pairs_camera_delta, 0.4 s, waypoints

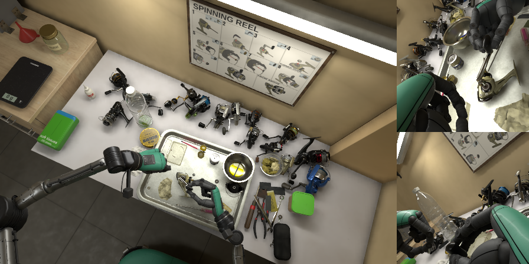R -26 205 925, -93 -28 22, 31 -94 12, 7, tips 18 36 124, 26 59 126, 10 57 124, -10 43 56, -22 42 51. L -145 142 947, 0 36 93, -97 23 -9, 0, tips 17 -39 104, 21 -51 107, 7 -44 65, -10 -42 58, -21 -41 53. Base. Camera 1039, 0 -36 -93

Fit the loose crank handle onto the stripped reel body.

R: position x=+0 y=+1 z=+2 rotation rx=+0.0 ry=-0.1 rz=+0.0 grip=-7 thumb thumb_x=+3 thumb_y=+34 thumb_z=-18 index index_x=-4 index_y=-16 index_z=-6 middle middle_x=-5 middle_y=-17 middle_z=-9 ring ring_x=+0 ring_y=+0 ring_z=+0 little little_x=+1 little_y=+0 little_z=+0 | L: position x=+0 y=+0 z=+0 thumb thumb_x=+1 thumb_y=-9 thumb_z=-5 index index_x=+1 index_y=+8 index_z=-5 middle middle_x=+0 middle_y=+0 middle_z=-1 ring ring_x=+0 ring_y=-1 ring_z=-2 little little_x=+0 little_y=+0 little_z=-1
